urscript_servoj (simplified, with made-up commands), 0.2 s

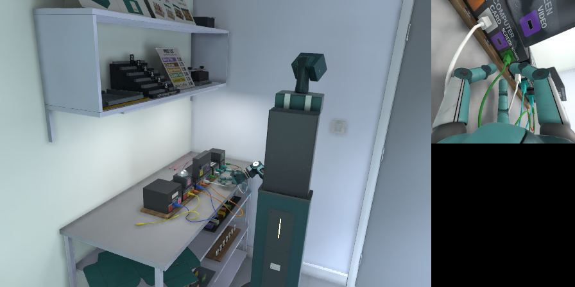R joints -49 3 95 58 -85 -1, 236 456 882, 3 97 -25, 87 10 48, 29, tips 0 -23 152, 20 11 153, -20 11 152. Torso joints 675. Base. Camera -1456 -186 1671, 88 36 -30, 39 -92 4
servoj([-0.8499, 0.0569, 1.6632, 1.0202, -1.4920, -0.0239])
rq_move(205)
set_thumb([0.000, -0.023, 0.152])
set_index([0.020, 0.011, 0.153])
set_middle([-0.020, 0.011, 0.152])
set_torso([0.675])
set_base([0.000, 0.000, 0.0000])

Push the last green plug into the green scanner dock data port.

servoj([-0.7655, -0.0298, 1.7990, 1.0466, -1.5767, -0.0383])
set_index([0.019, 0.012, 0.153])
set_base([0.000, 0.000, 0.0004])
